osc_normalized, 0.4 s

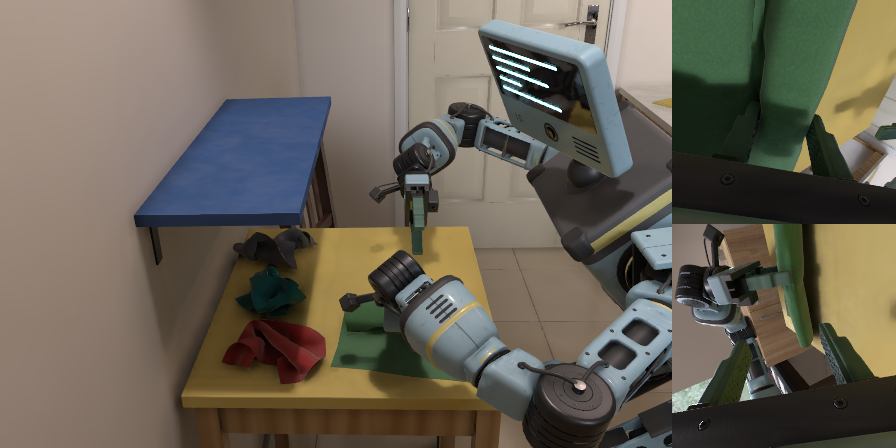R 497 -5 119, 0 92 -40, 1 -40 -92, 66. L 536 144 36, -4 -66 -75, -6 -75 66, 44. Base. Camera 561 1156 715, 8 -90 -44, -100 -6 -5

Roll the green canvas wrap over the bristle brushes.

[0.000, 0.093, 0.003, 0.116, 0.003, 0.000, -0.20, -0.001, 0.034, 0.066, -0.370, 0.017, 0.024, 0.23, 0.000, 0.000, 0.000]
